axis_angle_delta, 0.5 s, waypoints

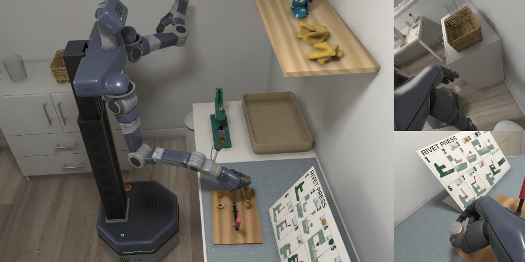R 587 -395 118, 72 38 -58, 47 -88 0, 13, tips 15 27 124, 15 65 125, 7 44 66, -10 40 59, -21 40 53. L 254 696 287, 5 13 -99, 98 17 7, 96, tips 15 12 123, 21 -106 124, 4 -106 125, -13 -107 122, -28 -104 102. Base. Camera 360 -1492 1359, 2 76 -65, 100 -5 -3

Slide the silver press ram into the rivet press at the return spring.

right position: 0.0 0.4 5.3; rotation: 0.52 -0.80 0.29 0.1; gripper: 0.0; thumb: 0.2 2.0 -0.6; index: 0.3 -2.0 -0.7; middle: 0.0 0.1 -0.4; ring: -0.1 0.2 -0.3; little: 0.0 0.1 -0.1
left position: 0.0 0.1 0.0
base: 0.0 0.0 0.0
